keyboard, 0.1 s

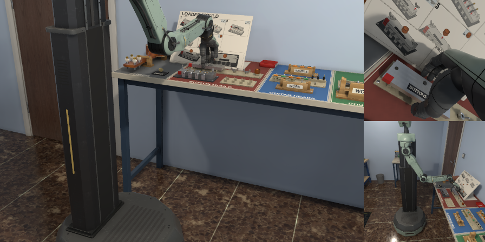R 138 519 1973, 0 100 0, 38 0 92, 70, tips 19 12 149, 31 101 150, 8 100 150, -13 48 80. Base. Camera 555, 1 40 92, 100 -2 0

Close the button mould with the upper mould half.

> x5 thumb 0 3 0 index 0 -3 0 middle 0 -3 0
